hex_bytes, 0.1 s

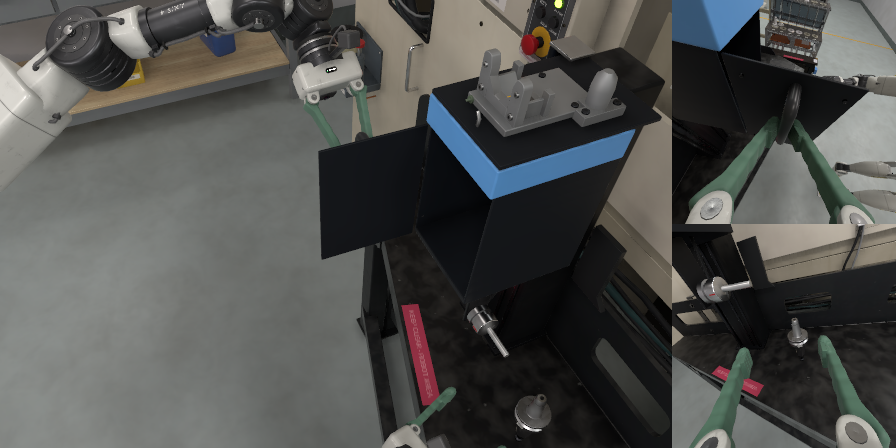R 224 961 405, 75 34 57, 58 6 -81, 104. L 36 629 688, 35 60 -72, -89 -1 -45, 15. Camera 2048, 0 75 66, 100 0 0

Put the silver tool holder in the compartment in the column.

77E82990D7A181D8132F8800800801800800800FFF
